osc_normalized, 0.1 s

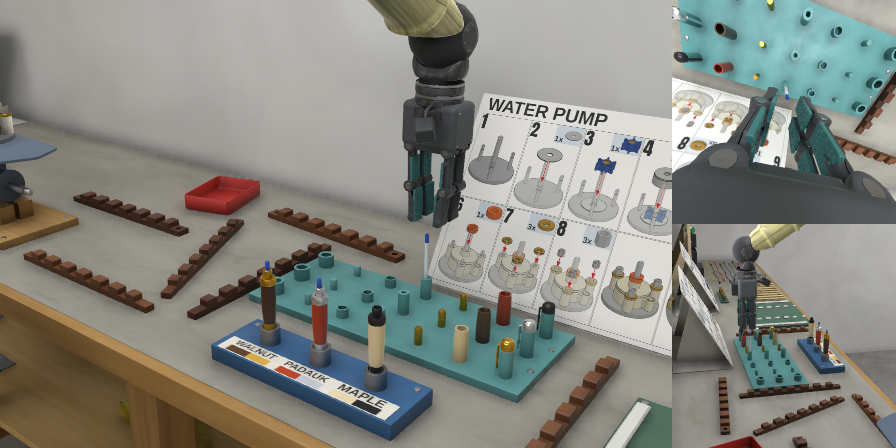R 947 -212 146, -1 0 -100, -18 98 0, 26. Base. Camera 185 -852 509, 63 69 -37, 74 -67 0

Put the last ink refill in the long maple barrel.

[0.004, 0.001, -0.026, 0.000, 0.000, 0.000, 0.54, 0.000, 0.000, 0.000]
